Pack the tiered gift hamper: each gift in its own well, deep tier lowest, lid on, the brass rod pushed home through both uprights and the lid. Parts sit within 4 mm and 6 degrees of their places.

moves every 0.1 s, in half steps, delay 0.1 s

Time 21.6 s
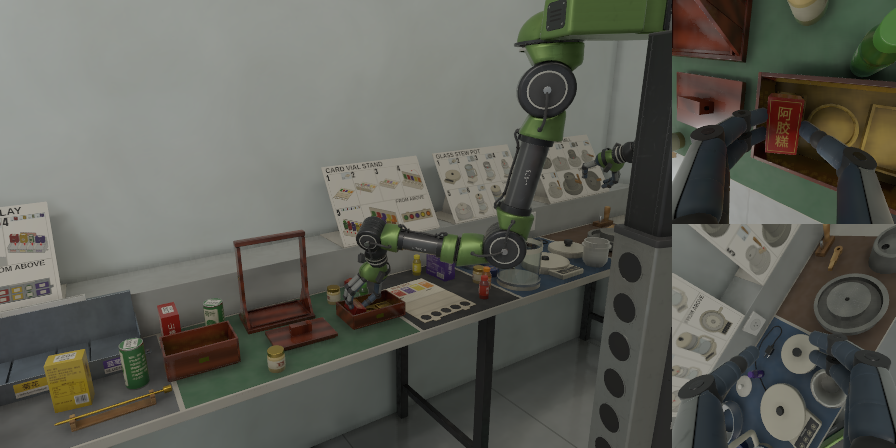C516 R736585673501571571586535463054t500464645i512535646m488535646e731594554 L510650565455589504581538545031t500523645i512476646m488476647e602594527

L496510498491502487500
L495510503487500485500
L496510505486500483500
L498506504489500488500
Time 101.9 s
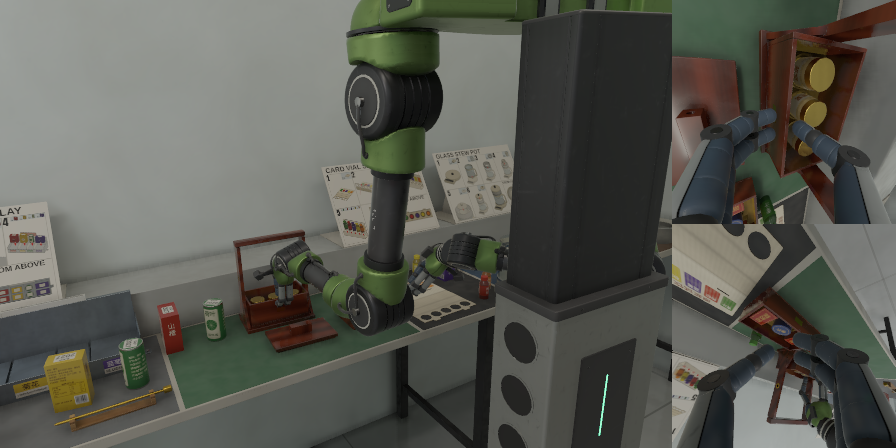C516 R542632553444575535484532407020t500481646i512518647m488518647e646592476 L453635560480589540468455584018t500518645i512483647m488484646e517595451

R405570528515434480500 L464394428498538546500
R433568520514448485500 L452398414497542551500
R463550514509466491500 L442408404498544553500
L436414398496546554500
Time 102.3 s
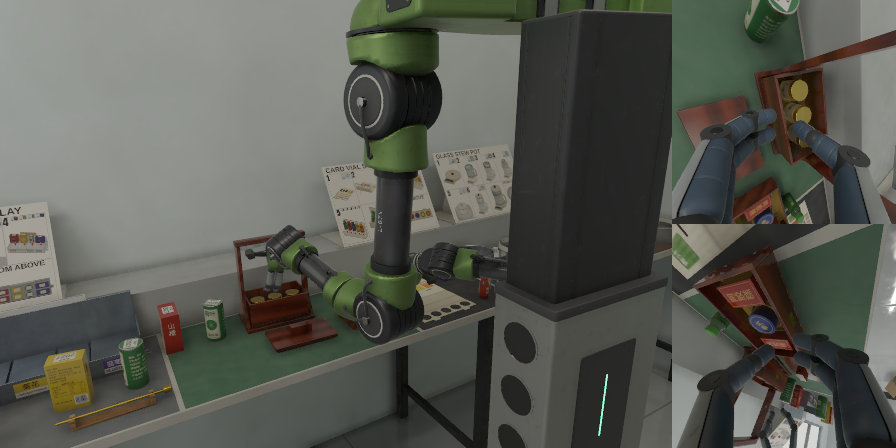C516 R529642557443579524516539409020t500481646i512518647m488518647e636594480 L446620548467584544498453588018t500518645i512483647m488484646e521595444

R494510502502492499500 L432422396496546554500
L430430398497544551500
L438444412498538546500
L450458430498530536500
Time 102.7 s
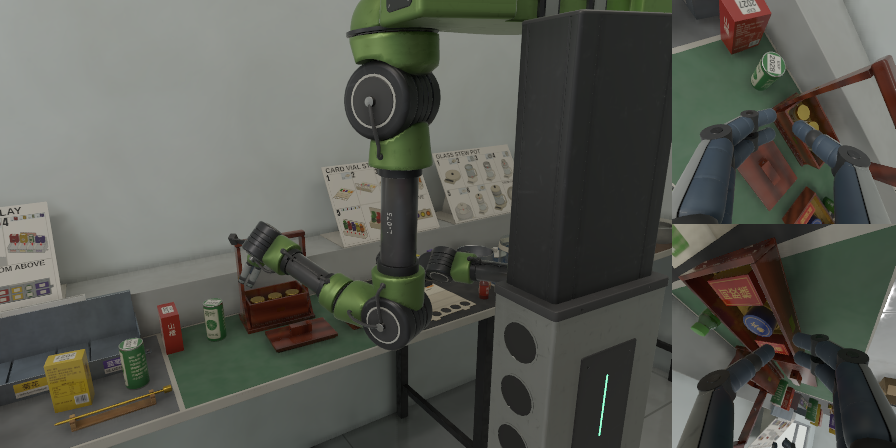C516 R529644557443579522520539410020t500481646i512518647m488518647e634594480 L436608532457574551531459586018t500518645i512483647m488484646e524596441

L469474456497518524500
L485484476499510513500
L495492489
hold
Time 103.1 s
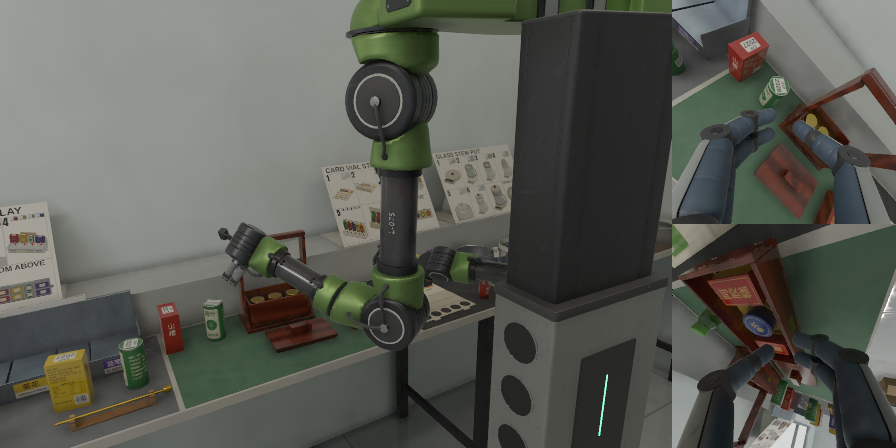C516 R528644557443579522520539410020t500481646i512518647m488518647e634595481 L432605526454570554542464583018t500518645i512483647m488484646e523596442

hold
hold
R499514498
R496530501500498500500
R491542501
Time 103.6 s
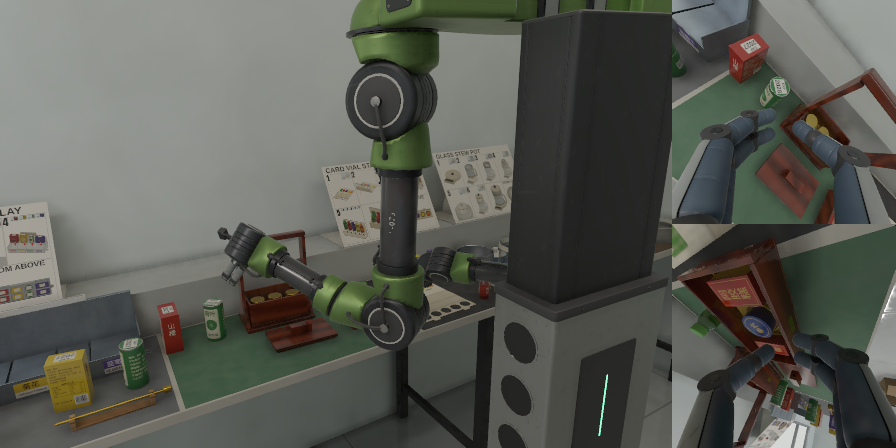C516 R528645557443579522520539410020t500481646i512518647m488518647e634595481 L432605526454570554542464583018t500518645i512483647m488484646e523596442

R491546504
R491542504
R493536500
R497524500
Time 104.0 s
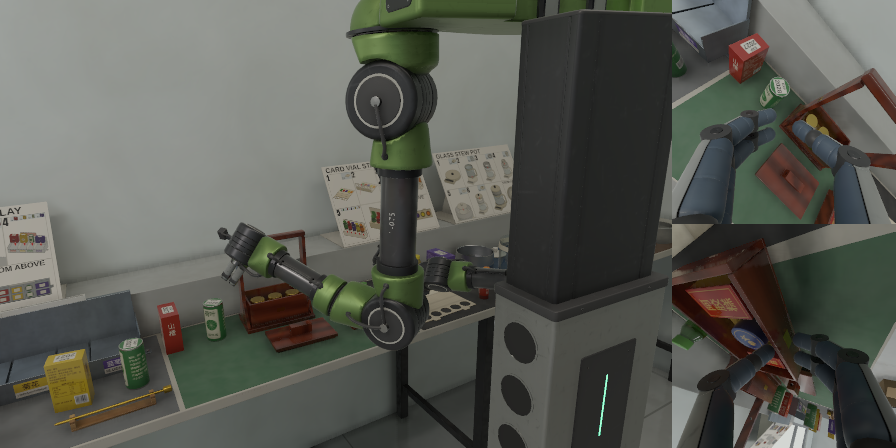C516 R526652558443579522520539410020t500481646i512518647m488518647e632595483 L432605526454570554542464583018t500518645i512483647m488484646e523596442

R499512498
hold
hold
hold
hold
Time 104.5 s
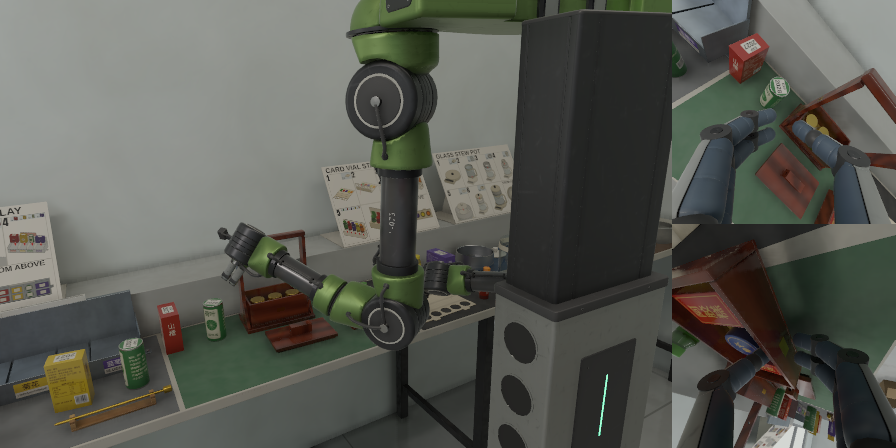C516 R526654558443579522520539410020t500481646i512518647m488518647e631595483 L432605526454570554542464583018t500518645i512483647m488484646e523596442

hold
R503498500
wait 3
Rt500504500i500495500m500495500
Rt500505500
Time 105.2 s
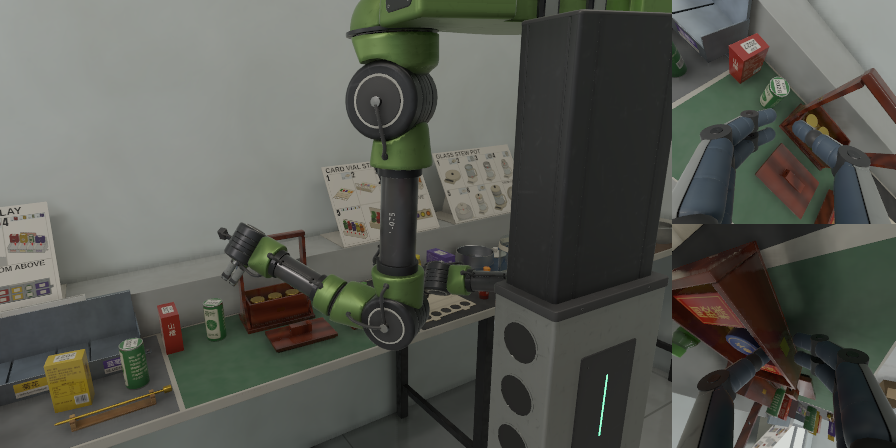C516 R526654558443579522520539410019t500481646i512517647m488517647e631595483 L432605526454570554542464583018t500518645i512483647m488484646e523596442

Rt500505500i500495500m500495500
Rt500505500i500494500m500494500
Rt500505500i500495500m500495500
Rt500500499i500494500m500494500
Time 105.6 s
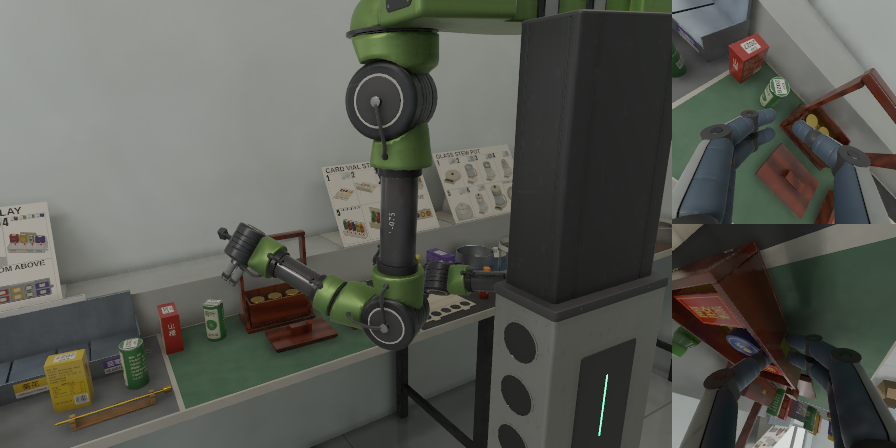C516 R526654558443579522520539410007t500487646i512511647m488511647e631595483 L432605526454570554542464583018t500518645i512483647m488484646e523596442

R502500499t500499500i500494500m500494500
Rt500503499i500499499m500499499
Rt500512496i500495497m500495497
Rt500520491i500490494m500490494
R502496499t500523488i500485492m500485492
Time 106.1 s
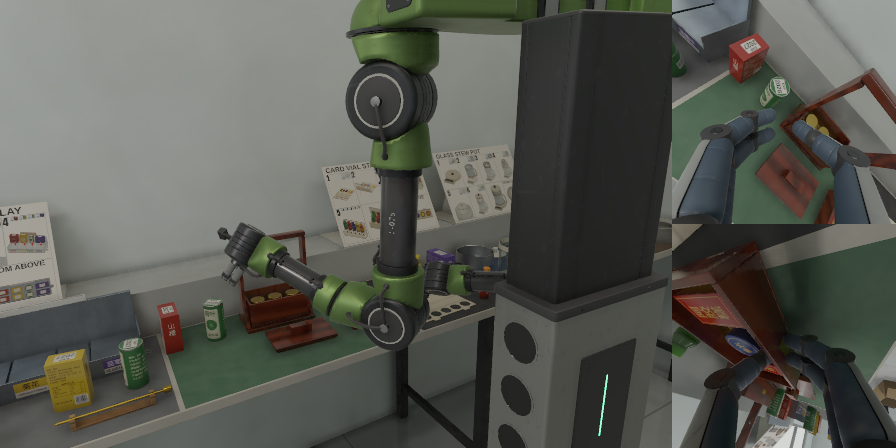C516 R526654558443579522520539410003t500488646i512508646m488508646e631595483 L432605526454570554542464583018t500518645i512483647m488484646e523596442

R502486499t500521489m500485493
R502472499i500485493
R497452495i500484493
R489436491
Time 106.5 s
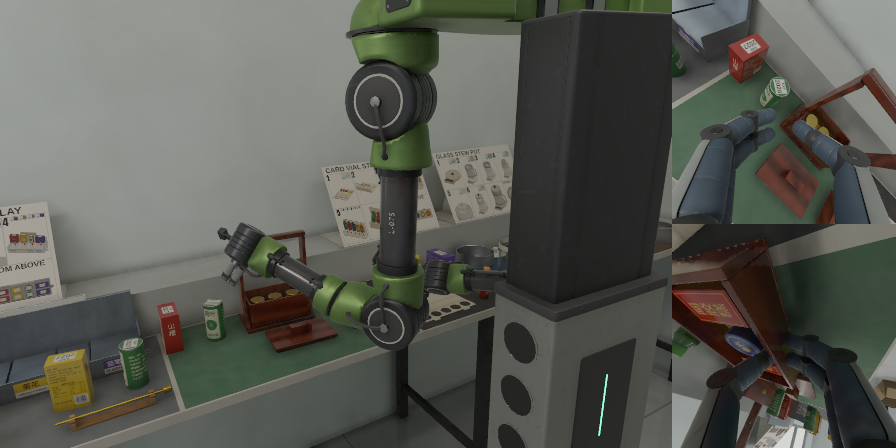C516 R526652558443579521520539410001t500489645i512509646m488507646e631595483 L432605526454570554542464583018t500518645i512483647m488484646e523596442

R475422478
R458416468503502500500
R443418457
R432426452
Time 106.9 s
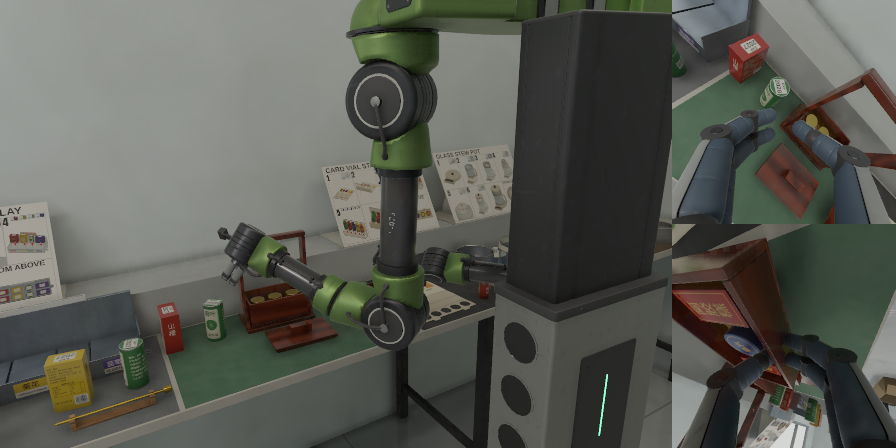C516 R522641555443579522520539410001t500489645i512509646m488507646e631595484 L432605526454570554542464583018t500518645i512483647m488484646e523596442

R423436447
R419444444
R414450443
R414456443500502500500
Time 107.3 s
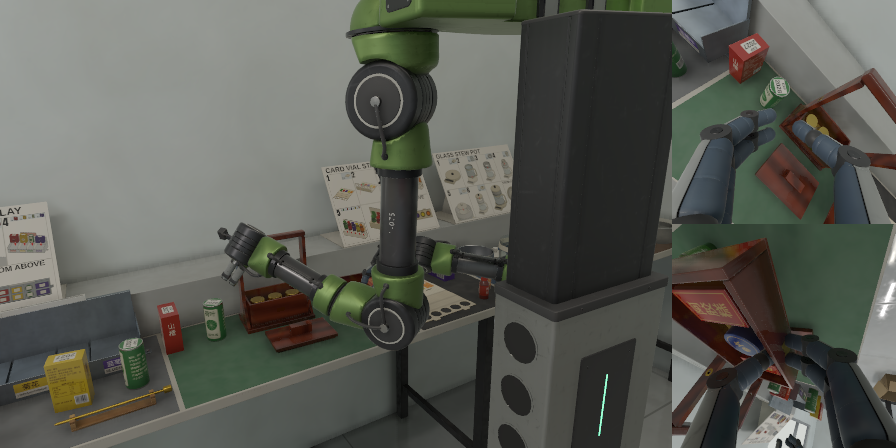C516 R510631547443579523520540410001t500490645i512509646m488507646e625596488 L432605526454570554542464583018t500518645i512483647m488484646e523596442

R409460444
R408464445
R405470449
R403474453501500502500
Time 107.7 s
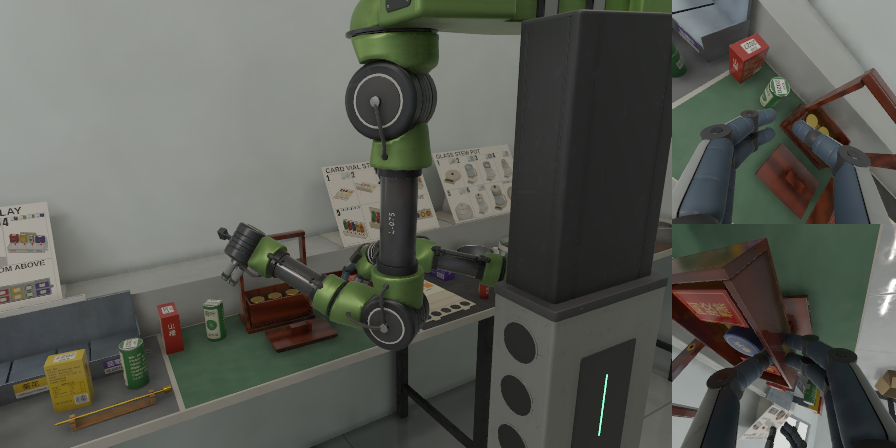C516 R496626538444579523519539410001t500490645i512509646m488507646e613595490 L432605526454570554542464583018t500518645i512483647m488484646e523596442

R400480458
R398484467501502502500
R397494479
R403502498
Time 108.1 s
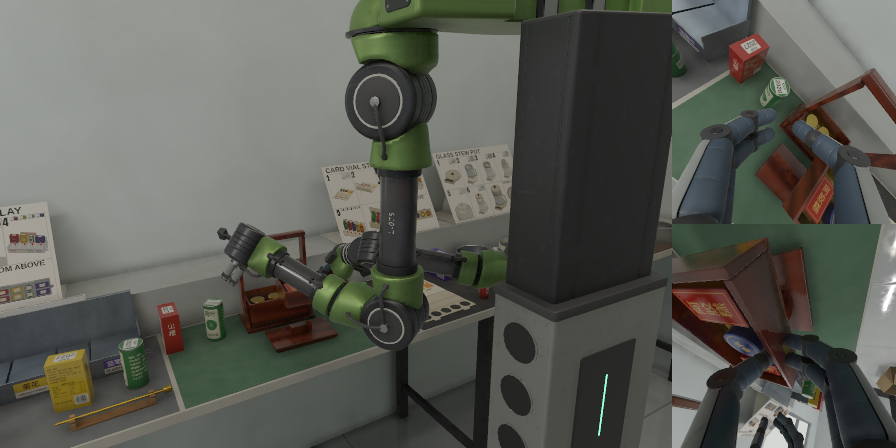C516 R479623531444579523518539410001t500490645i512509646m488507646e598592491 L432605526454570554542464583018t500518645i512483647m488484646e523596442

R423512515
R445514526
R470512524 L504498499
hold
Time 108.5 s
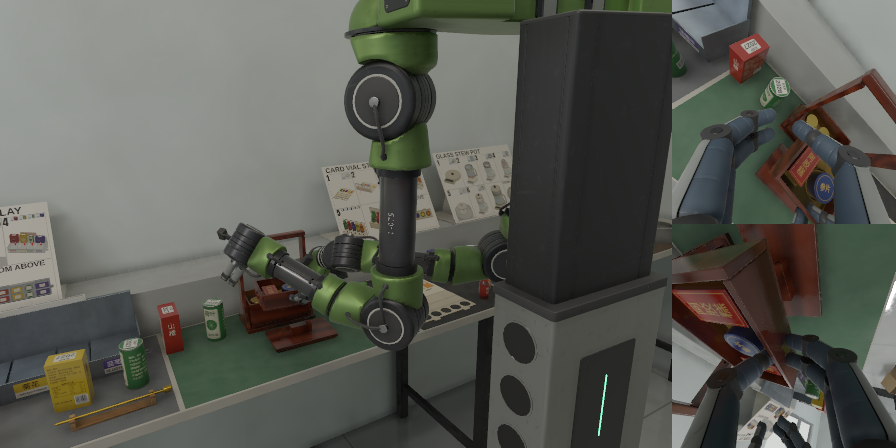C516 R467625533444579523518539410001t500490645i512509646m488507646e587588493 L431605526454570554542464583018t500518645i512483647m488484646e523596442

hold
hold
hold
R494498516500498500500
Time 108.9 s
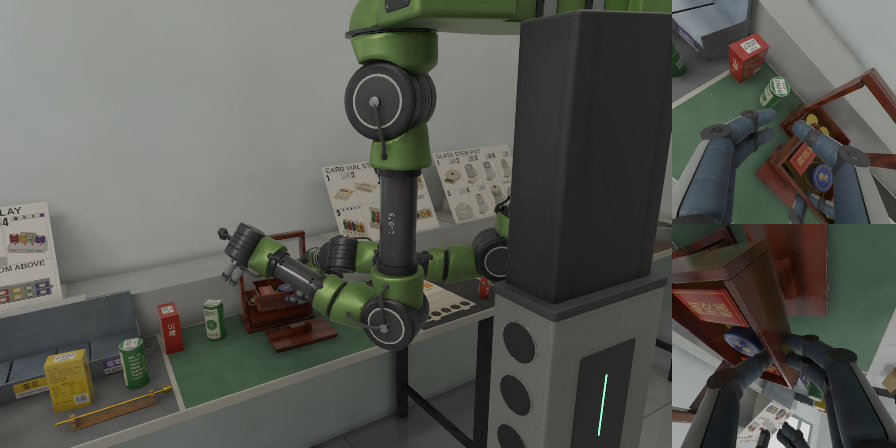C516 R466626534444579523518539410001t500490645i512509646m488507646e586588493 L432605526454570554542464583018t500518645i512483647m488484646e524596442

R487498534500494500500
R483500552500492500500t500519490i500483492
R479502561499490498500
R476504563
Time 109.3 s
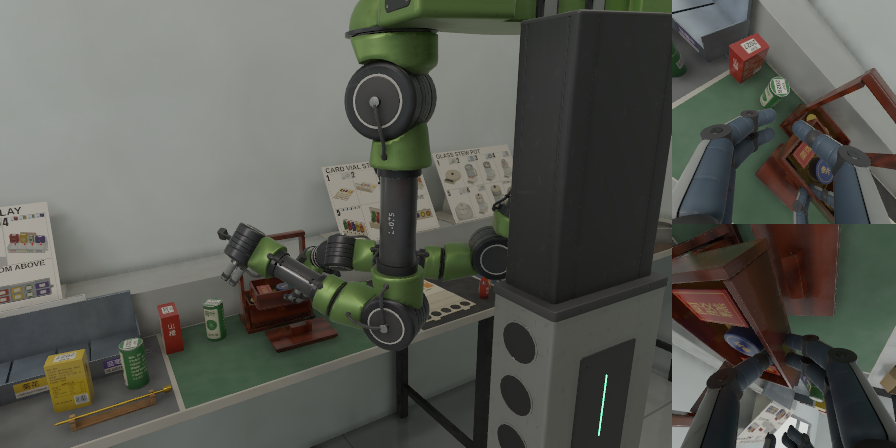C516 R463627540443580521521538410001t500489645i512509646m488507646e583586496 L432605526454570554542464583018t500518645i512483647m488484646e523596442

R476506566
R476506566
R476508563
R478508559
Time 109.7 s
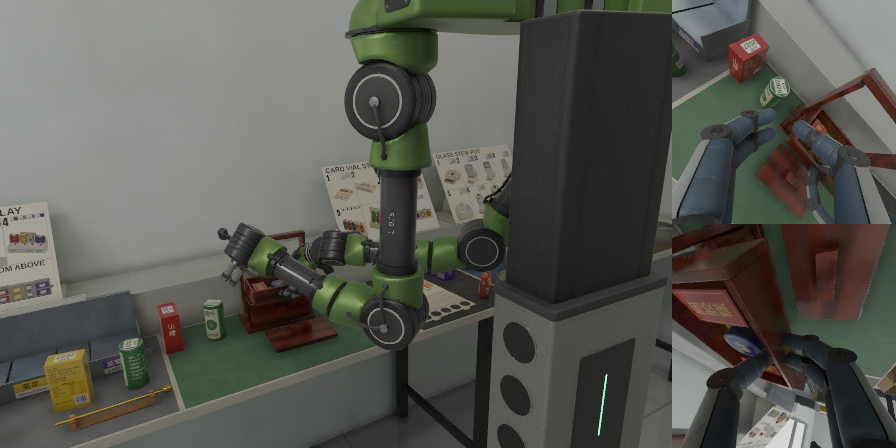C516 R458628550443580519523538410001t500489645i512509646m488507646e577582501 L432605526454570554542464583018t500518645i512483647m488484646e524596442

R480508555
R485506548
R489504537
R491502529
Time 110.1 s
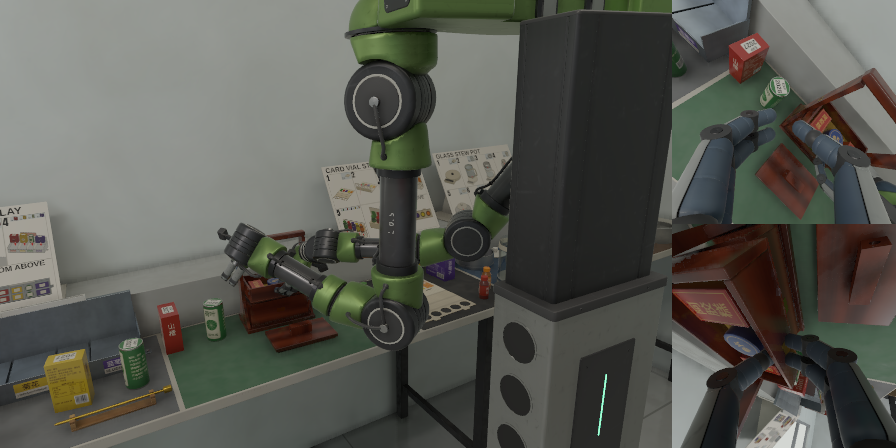C516 R455630559443580519523538410001t500489645i512509646m488507646e571578506 L432605526454570554542464583018t500518645i512483647m488484646e524596442

R495504523
R498506514
R500510507
R501512502
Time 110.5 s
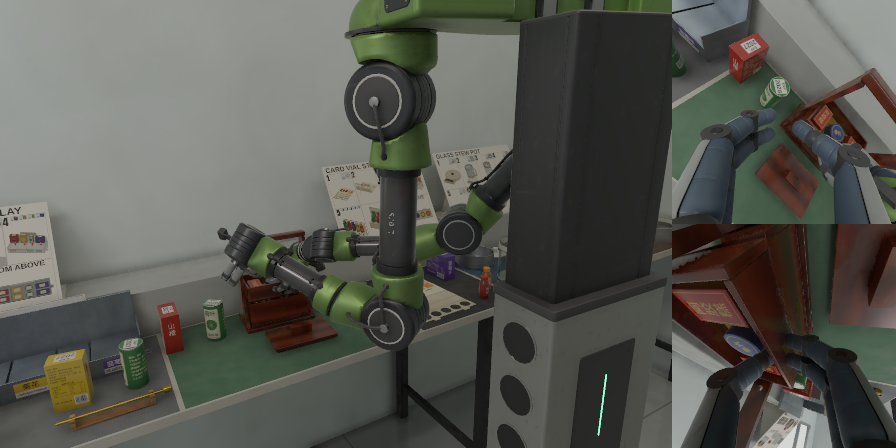C516 R453632562443580519523538410001t500489645i512509646m488507646e569576507 L432605526454570554542464583018t500518645i512483647m488484646e524596442

R503512500
hold
hold
hold
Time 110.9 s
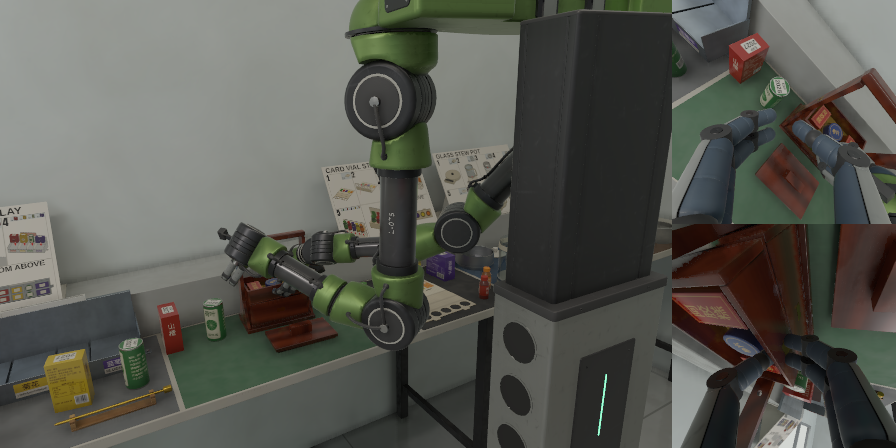C516 R453633562443580519523538410001t500489645i512508646m488507646e568575508 L432605526454570554542464583018t500518645i512483647m488484646e524595442

R503500498
hold
hold
R503498498t500515493i500487494m500490496 Lt500505500i500495500m500495500
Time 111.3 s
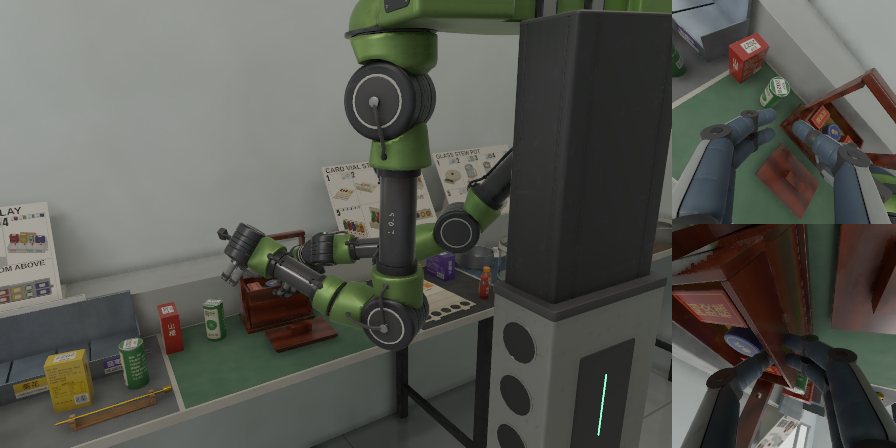C516 R453634562443580519523538410001t500489645i512508646m488507646e568575508 L432605526454570554542464583018t500518645i512483647m488484646e524596442

Rt500505498i500496498m500497499 Lt500513500i500487500m500486500
Rt500499500i500501500m500501500 Lt500521500i500479500m500479500
Rt500498500i500502500m500502500 Lt500523500i500477500m500476500
Rt500497500i500503500m500503500 Li500483500m500483500
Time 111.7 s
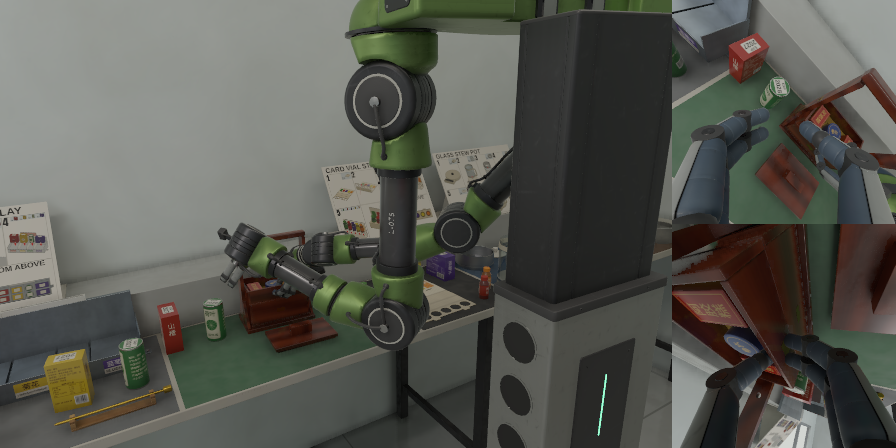C516 R453634562443580519523538410004t500487645i512509646m488508646e568575508 L432605526454570554542464583048t500533645i512469647m488469646e524596442

Rt500497499i500504500m500505500
Rt500495499i500506500m500508500
Rt500496500
Rt500498501i500504501m500505501
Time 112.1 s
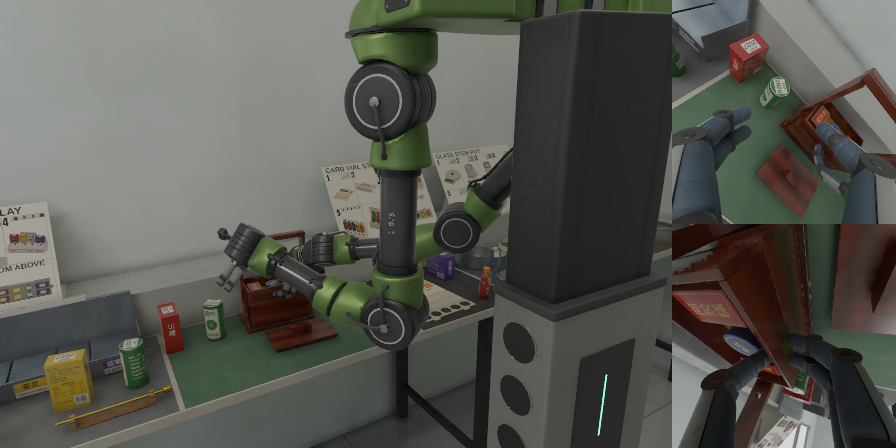C516 R453634562443580519523538410014t500483645i512514646m488514646e568575508 L432605526454570554542464583072t500545645i512456647m488456646e524596442

hold
hold
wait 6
R506486498
R510470498 L504500499
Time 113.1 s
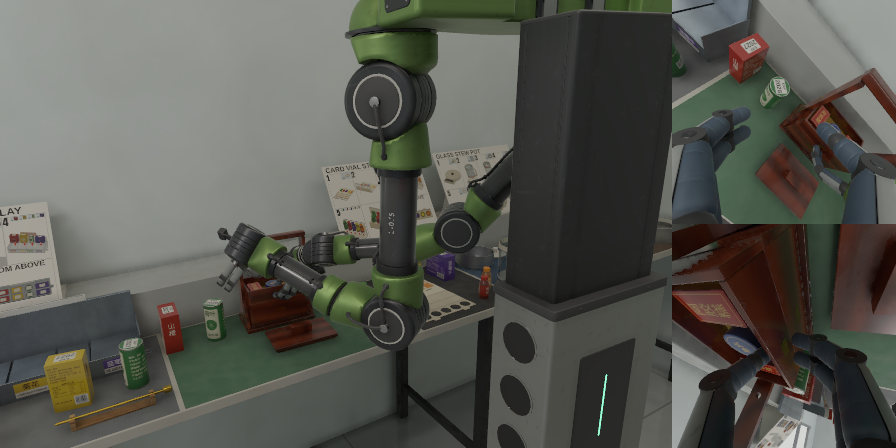C516 R453634562443580520523538410018t500482646i512517647m488517647e568576507 L432605526454570554542464583073t500546645i512456647m488456646e524596442

R517448496 L521512502498506504500
R525430494502502499500 L542526507496516508500
R548422503504506499500 L572544513492528516500
R574422511507510500500 L598558517489536520500
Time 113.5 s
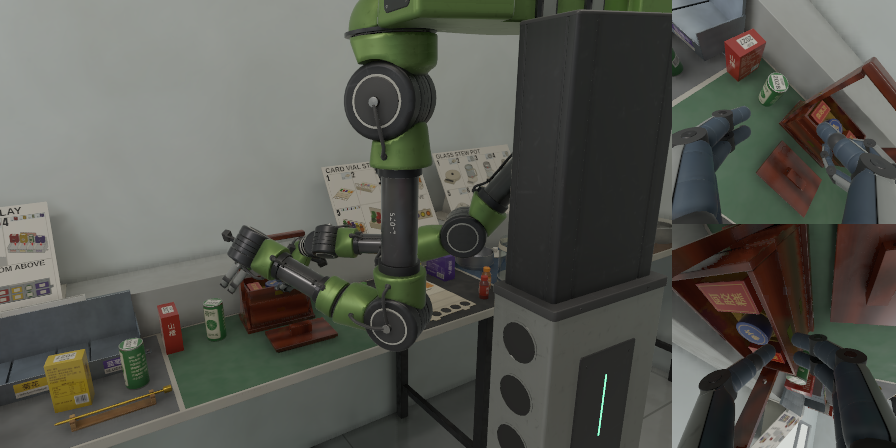C516 R456625562444580521522539411018t500482646i512517647m488517647e573579506 L436609528455570556549467581073t500546645i512456647m488456646e526595440

R603436525509514499500 L613568521489542522500
R625450534510516498500 L619574523487546524500
R638466542510516498500 L618580525488546525500
R643478546513518498500 L613586525488548525500
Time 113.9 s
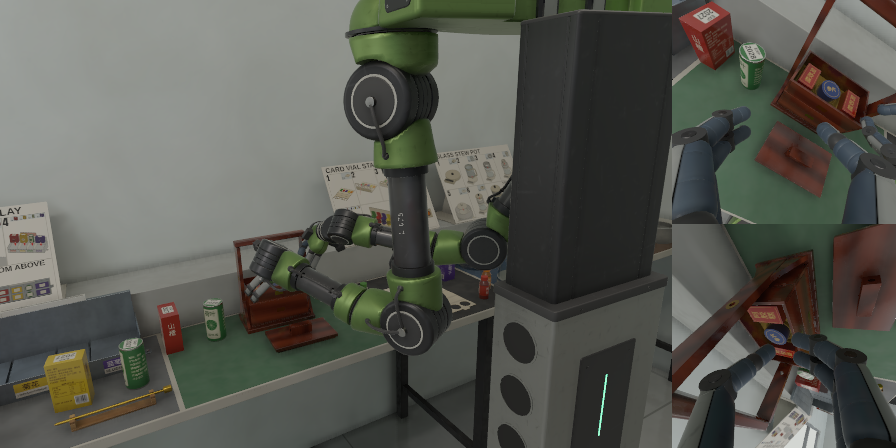C516 R474616568446579529516543411018t500482646i512517647m488517647e586587503 L454620532460568561570480569073t500546645i512456647m488456646e533595434

R645490549513518498500 L603596528487548524500
R645496552513518498500 L588602528487546524500
R645502552512518499500 L564598528488540521500
R646506554512518499500 L539586524493534517500
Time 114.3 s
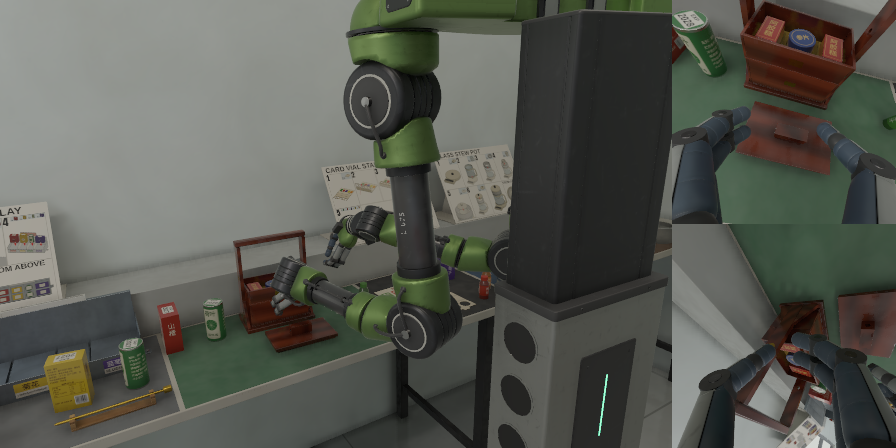C516 R496615577450577539507549413018t500482646i512517647m488517647e601592500 L468636537466568565586495551073t500546645i512456647m488456646e534594431

R646510554513518498500 L520558518495522511500
R644512555513518498500
R643516553513518498500
R643518553513518498500 L502502499498502501500
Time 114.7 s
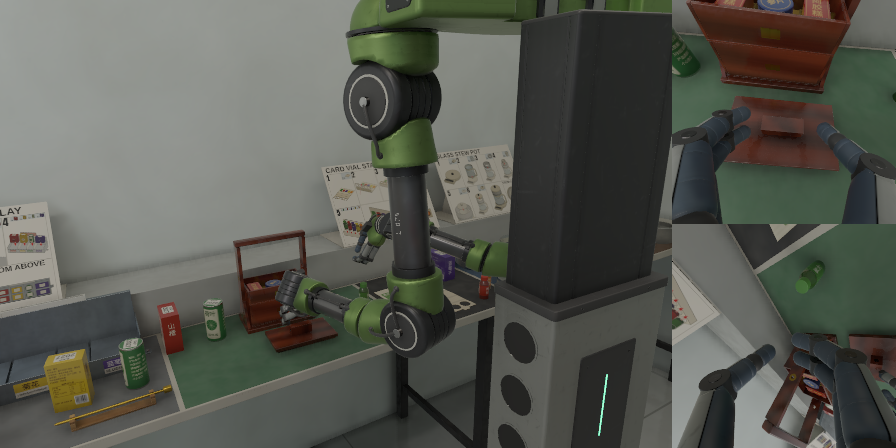C516 R518617586454574549500555416018t500482646i512517647m488517647e614595495 L471643539469568566591500542073t500546645i512456647m488456646e532595433

R640520553512518496500
R637520552510518498500
R617520545510516498500
R593516535509512499500
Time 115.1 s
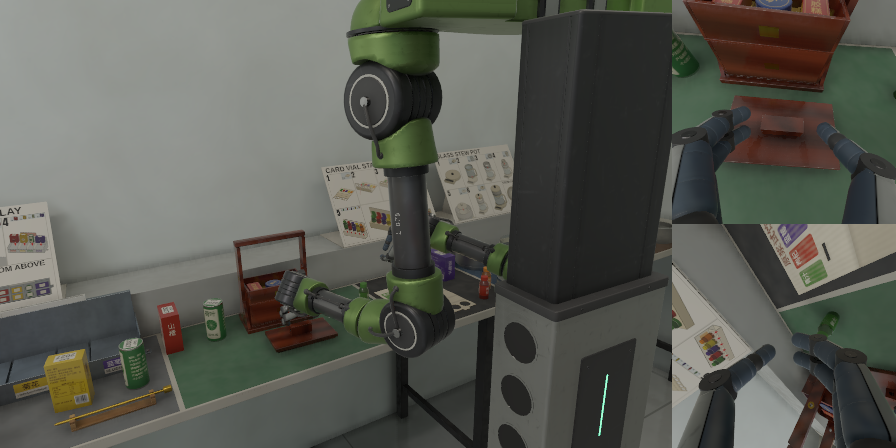C516 R539620596460572557493559420018t500482646i512517647m488517647e622596489 L471643539469568566591500542073t500546645i512456647m488456646e531595433

R558510520
hold
R512500504
hold
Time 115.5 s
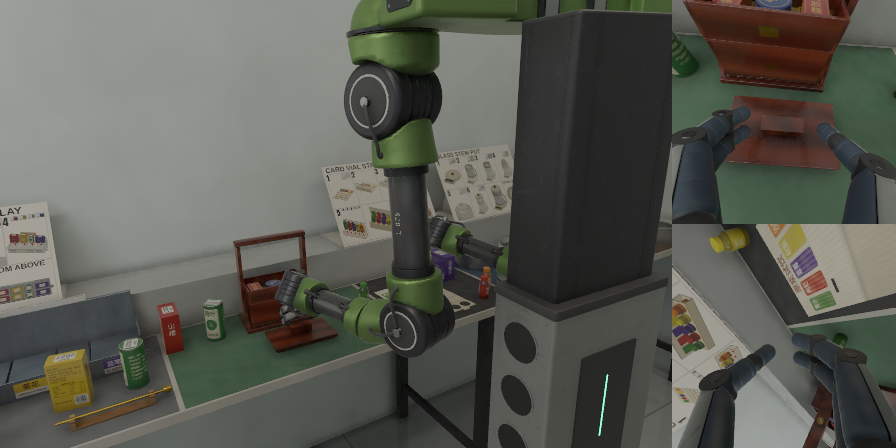C516 R546621599462571560491561422018t500482646i512517647m488517647e624596487 L471643539469568566591500542073t500546645i512456647m488456646e531595433

R502498499500502500500
R502498499
hold
L502500499
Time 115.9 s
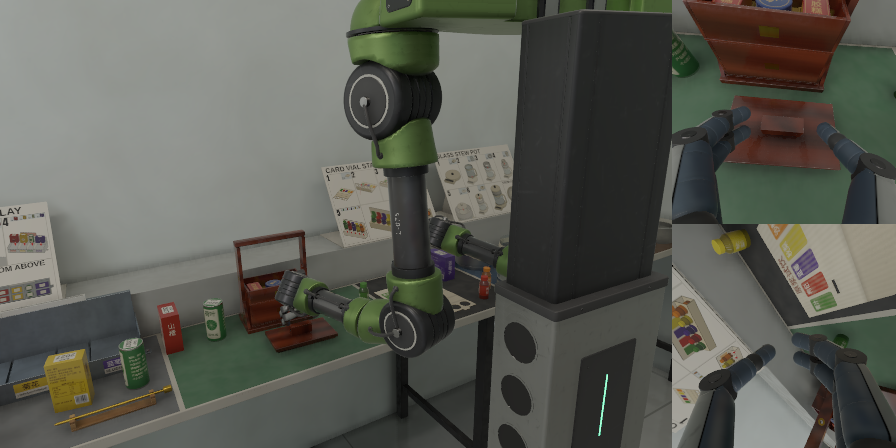C516 R547621599462571560490561422018t500482646i512517647m488517647e624596487 L471643539469568566591500542073t500546645i512456647m488456646e531595433

L500512503
L497528507
L495540511
L495546513
L494542512
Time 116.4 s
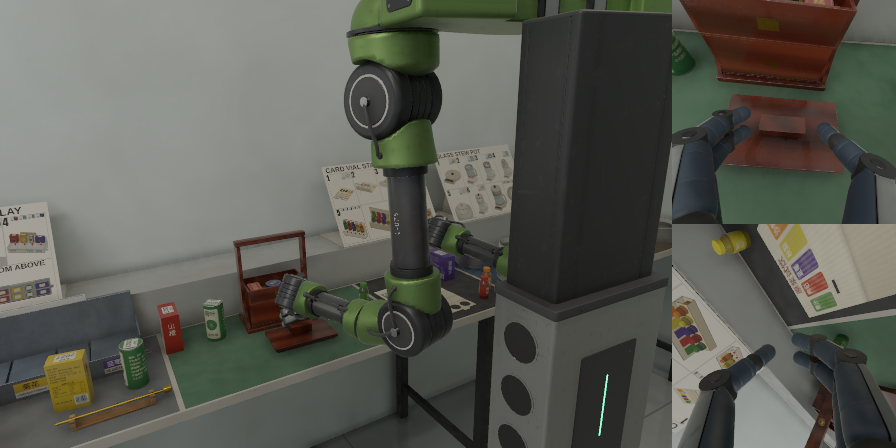C516 R547621599463571560490561422018t500482646i512517647m488517647e624596487 L470648541469568566591500542073t500546645i512456647m488456646e530595435

L497534510
L499522506
L501512502
hold
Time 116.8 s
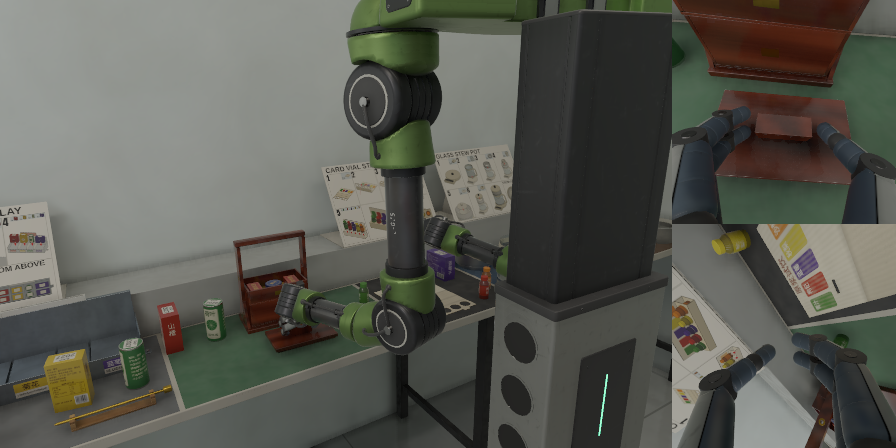C516 R547621599463571560490561422018t500482646i512517647m488517647e624596487 L469653542469568566591500542073t500546645i512456647m488456646e528595437

hold
hold
Lt500495500i500505500m500505500
hold
Lt500495500i500505500
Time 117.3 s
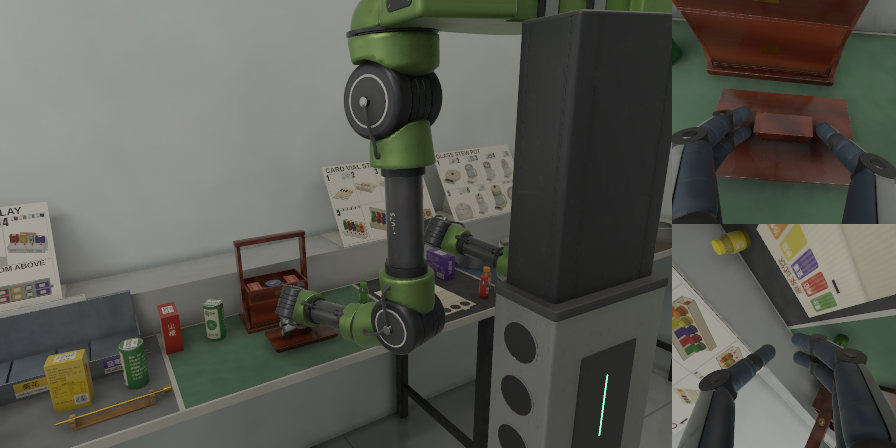C516 R547621599463571560490561422018t500482646i512517647m488517647e624596487 L469653542469568566591501542067t500542645i512459647m488457646e528595437

Lt500495500i500505500m500505500
Lt500495500i500505500m500505500
L502500499502500499500t500495500i500505500m500505500
Lt500495500i500501500m500505500
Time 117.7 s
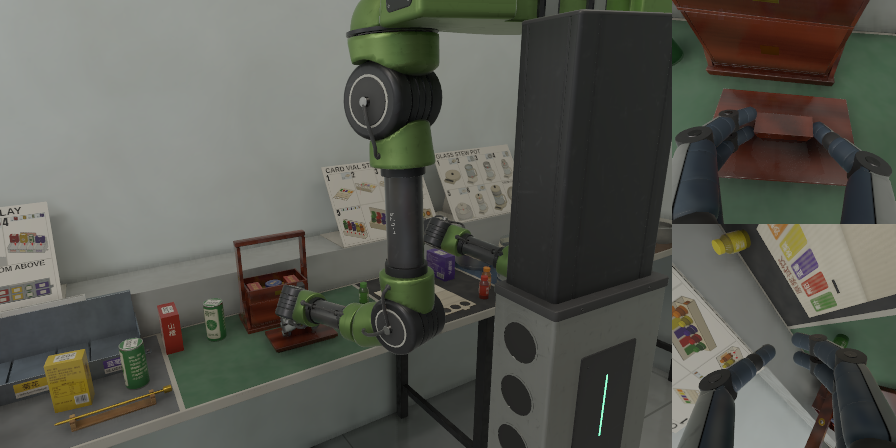C516 R547621599463571560490561422018t500482646i512517647m488517647e624596487 L469653542469568566591501542059t500538645i512463647m488461646e528595437

Lt500501500m500505500
Lt500501500
Lm500505500
hold
Lm500505500
L502500499m500501500
Lt500491499i500507499m500506500
Lt500482496i500514497m500513498
Lt500477494i500518496m500518496
L502494499m500518497
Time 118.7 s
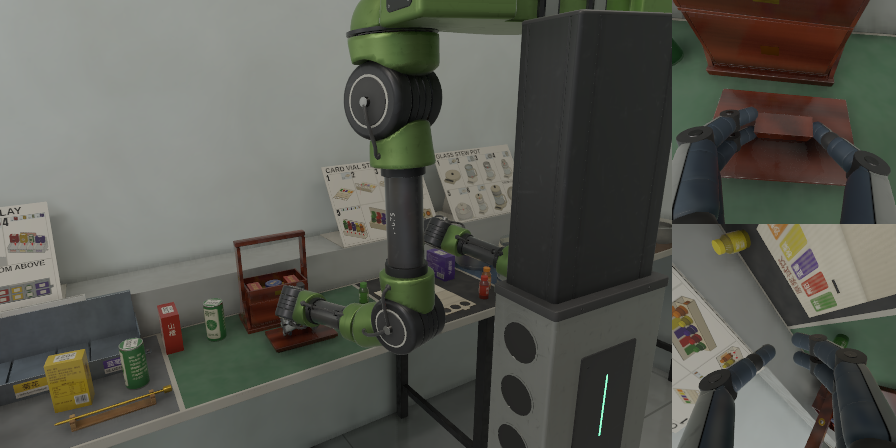C516 R547621599463571560490561422018t500482646i512517647m488517647e624596487 L469653542469568566591500542054t500536645i512464646m488464646e528595437

L502482499t500478495i500519497m500519497
L499466498
L499448498
L498432497
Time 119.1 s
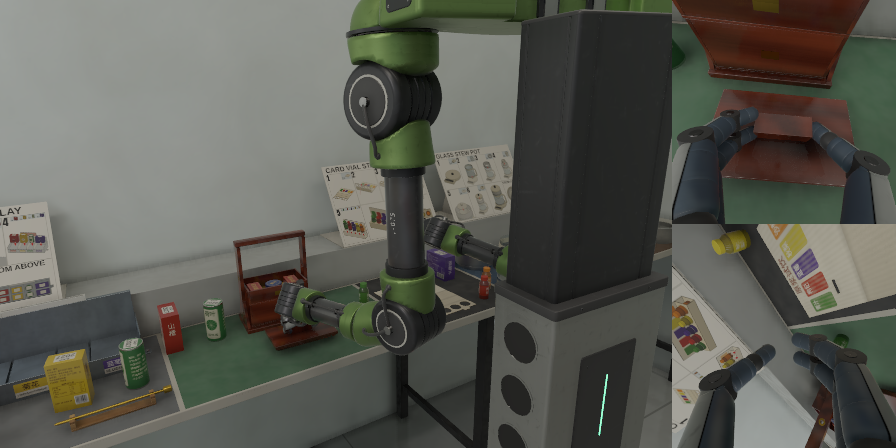C516 R547621599463571560490561422018t500482646i512517647m488517647e624596487 L469650542469568566591500542054t500535645i512464647m488464647e528595436

L495416496500502500500
L489404495
L485398496
L479396498
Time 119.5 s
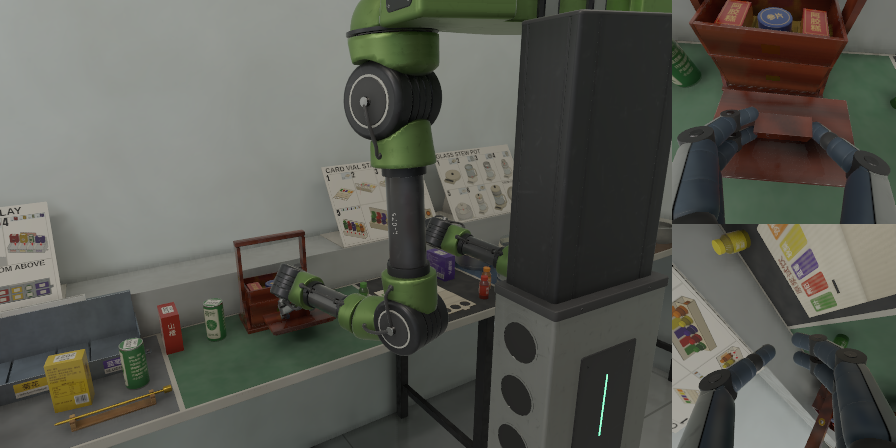C516 R547621599463571560490561422018t500482646i512517647m488517647e624596487 L468636542470568567591500541054t500535645i512464647m488464647e529595436

L477396502
L474404508
L471416518
L470438526
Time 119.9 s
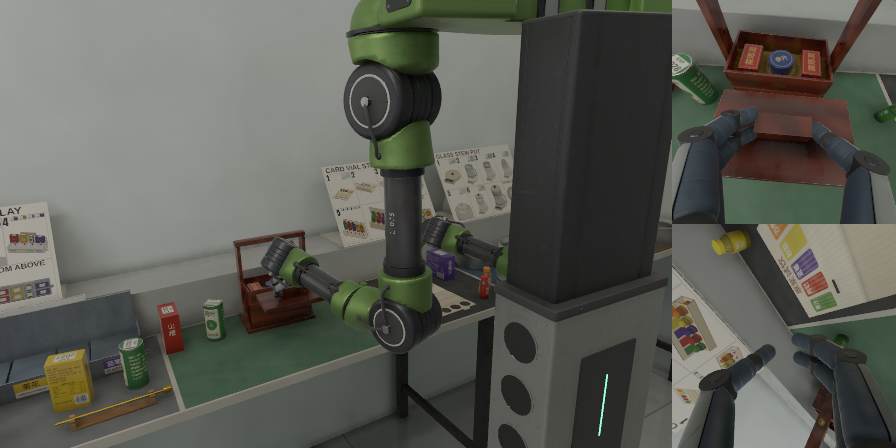C516 R547621599463571560490561422018t500482646i512517647m488517647e624596487 L464621543470568567591500541054t500535645i512464647m488464647e526595439

L473464534
L480484531
L488494521
hold
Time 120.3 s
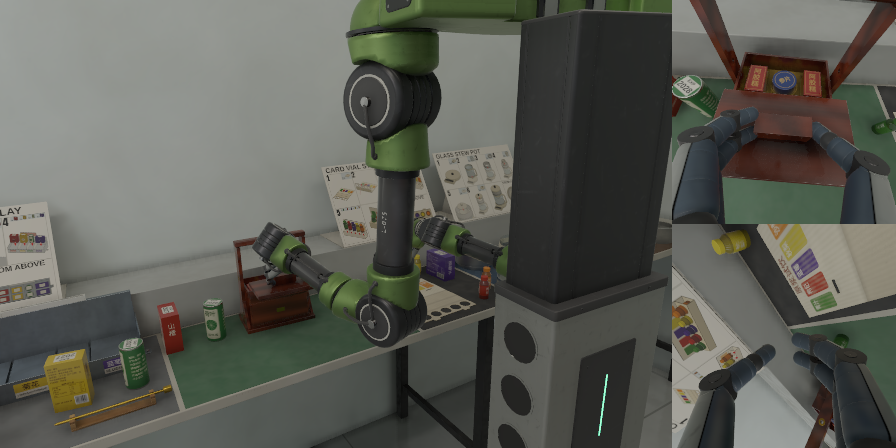C516 R546621599463571560490561422018t500482646i512517647m488517647e624596487 L460617548470569566591500541054t500535645i512464647m488464647e521595444

hold
hold
hold
L494498516
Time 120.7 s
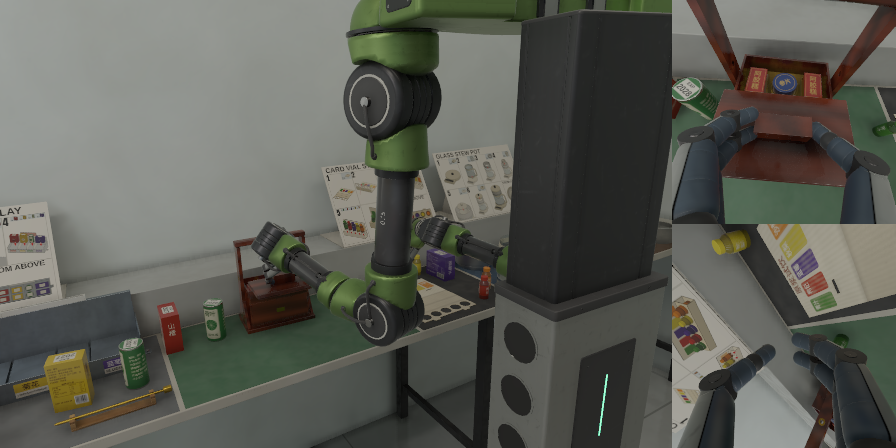C516 R547621599463571560490561422018t500482646i512517647m488517647e624596487 L459617548470568567591500541054t500535645i512464647m488464647e520595444

L488500535501500502500
L481502553
L476502563
L474504567501500502500
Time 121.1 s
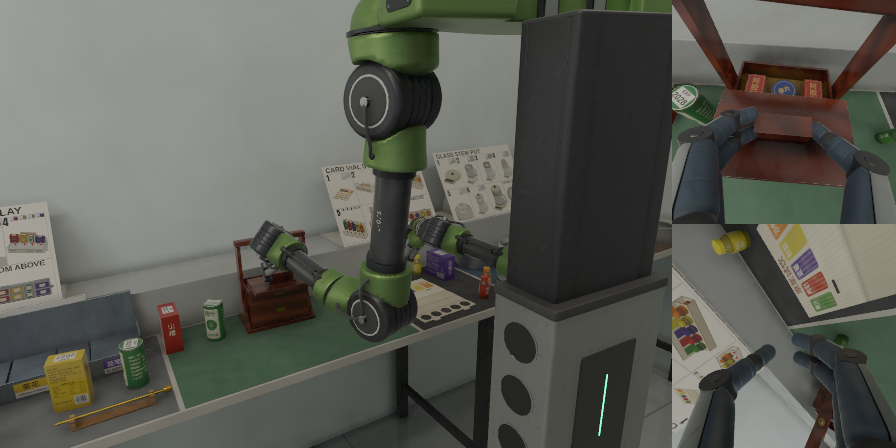C516 R547621599463571560490561422018t500482646i512517647m488517647e624596487 L456617555470568567591500541054t500535645i512464647m488464647e516595449

L472504568
L474504567
L475504564
L478504555
